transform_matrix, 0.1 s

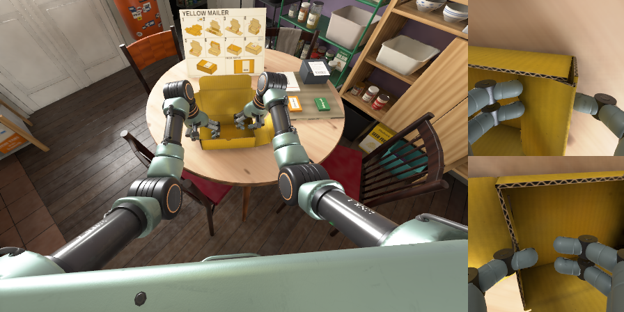R 638 -91 809, 12 29 -95, -2 96 29, 15, tips 0 -17 130, 12 15 130, -12 15 130. L 606 68 796, 2 -25 -97, 1 97 -25, 44, tips 0 32 130, 12 -30 130, -12 -28 129. Base. Camera 119 -4 1395, 54 -4 -84, -8 -100 0
right matrix: -0.992 -0.016 0.123 0.638 0.021 0.957 0.288 -0.091 -0.122 0.288 -0.950 0.809; gripper: 0.015; thumb: 0.000 -0.017 0.130; index: 0.012 0.015 0.130; middle: -0.012 0.015 0.130
left matrix: -1.000 0.011 0.021 0.606 0.005 0.968 -0.250 0.068 -0.023 -0.250 -0.968 0.796; gripper: 0.044; thumb: 0.000 0.032 0.130; index: 0.012 -0.030 0.130; middle: -0.012 -0.028 0.129
base: 0.000 0.000 0.000

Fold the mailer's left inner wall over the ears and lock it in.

right matrix: -0.994 -0.018 0.110 0.637 0.017 0.952 0.306 -0.091 -0.110 0.306 -0.946 0.797; gripper: 0.023; thumb: 0.000 -0.024 0.135; middle: -0.012 0.016 0.130
left matrix: -1.000 0.006 0.013 0.607 0.004 0.981 -0.196 0.067 -0.014 -0.196 -0.981 0.786; gripper: 0.042; thumb: 0.000 0.030 0.129; middle: -0.012 -0.028 0.130
